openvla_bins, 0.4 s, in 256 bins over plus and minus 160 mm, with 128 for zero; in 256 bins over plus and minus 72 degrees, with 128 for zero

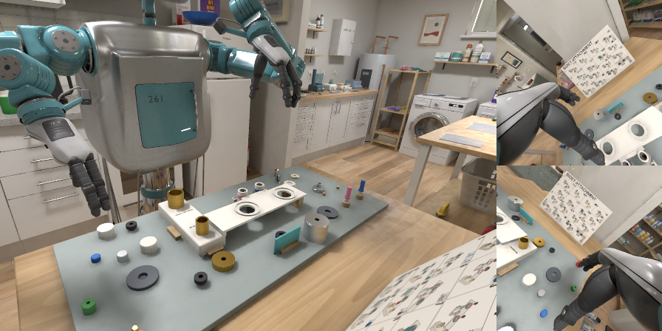R -290 50 490, 0 89 46, 72 32 -62, 96, tips 15 -12 123, 24 105 124, 6 106 125. L 53 -160 639, -5 92 39, -71 -31 63, 96, tips 15 12 123, 24 -105 124, 6 -106 125. Base. Camera 436, 5 -92 -39

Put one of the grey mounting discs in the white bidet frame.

163 143 124 128 118 122 255 128 128 128 128 128 128 128 128 128 128 128 128 128 128 128 255 128 128 128 128 128 128 128 128 128 128 128 128
